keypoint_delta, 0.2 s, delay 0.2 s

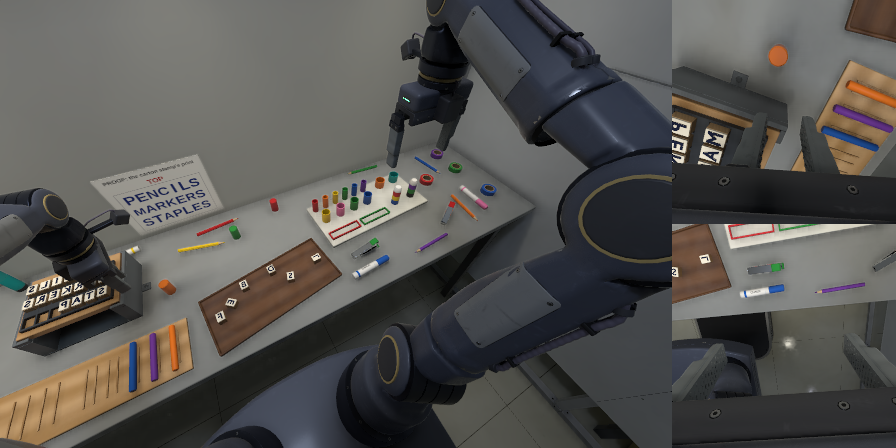R 157 271 413, 0 100 0, 89 0 46, 110. L -483 509 266, -1 100 0, 70 0 -72, 31. Base. Camera 648, 0 76 65, 100 0 0

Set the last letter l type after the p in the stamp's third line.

R500500500500500500500500500 L613504536513501518490501486 B500500500
